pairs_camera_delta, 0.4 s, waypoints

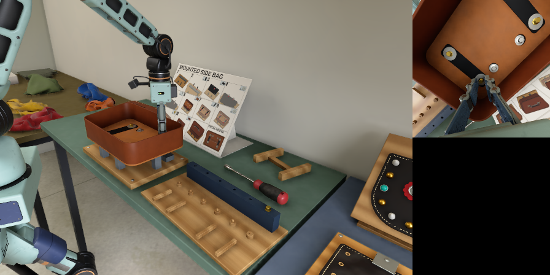R -145 -10 909, -2 91 41, -20 -41 89, 20. Base. Camera 477, 2 -91 -41

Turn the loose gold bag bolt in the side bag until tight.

rotation rx=+0.0 ry=+0.0 rz=-0.1 grip=-14 | base forward=+0 left=+0 turn_left=+0.0
